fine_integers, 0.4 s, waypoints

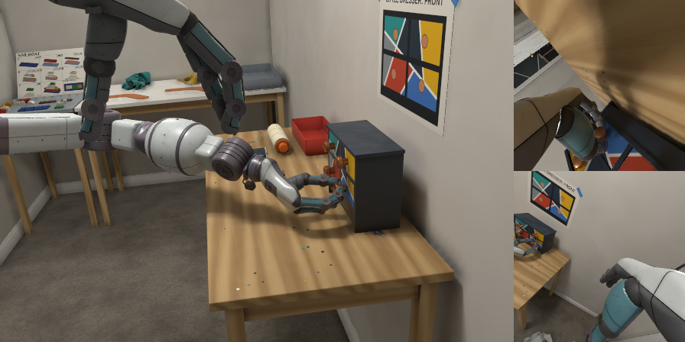R 687 -249 414, 0 0 -100, 100 0 0, 119, tips 21 -14 152, 30 130 154, 6 130 155. L 994 218 88, 100 1 0, -1 93 37, 18, tips 22 -38 153, 33 -78 154, 9 -76 154. Base. Camera 749 -716 536, 7 92 -38, 99 -10 -7
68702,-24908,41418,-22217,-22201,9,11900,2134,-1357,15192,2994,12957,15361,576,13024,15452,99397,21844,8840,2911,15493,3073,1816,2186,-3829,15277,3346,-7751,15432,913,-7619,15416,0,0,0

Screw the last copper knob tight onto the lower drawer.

68715,-24931,41395,-22210,-22203,5,11900,2125,-1353,15192,2996,12954,15362,572,13023,15453,99498,21716,8809,7685,14284,7836,99,2490,-6819,14148,3144,-6069,14912,820,-6178,14824,3,3,2
